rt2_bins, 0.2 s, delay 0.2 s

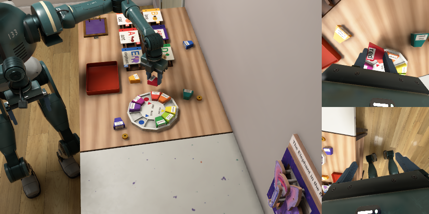R 417 3 227, 0 0 -100, 0 -100 0, 110. L 353 539 80, -2 0 -100, 90 43 -2, 44. Base. Camera 1372 -55 1173, -58 36 -73, 53 85 0

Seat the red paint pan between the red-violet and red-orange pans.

0 128 128 128 128 128 128 0 135 114 125 127 128 92 161 128 128 128
